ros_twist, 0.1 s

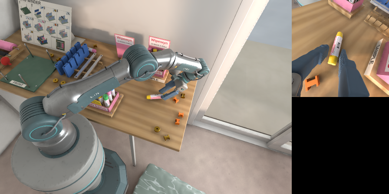R 488 -344 34, -30 64 -71, 90 43 0, 34. Base. Camera -137 -446 827, 57 18 -80, 33 -94 2

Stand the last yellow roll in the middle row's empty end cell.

twist: {linear: {x: -0.006, y: -0.003, z: -0.034}, angular: {x: 0.00, y: 0.00, z: 0.00}}
gripper: {position: 0.034}
cmd_vel: {linear: {x: 0.000, y: 0.000}, angular: {z: 0.00}}
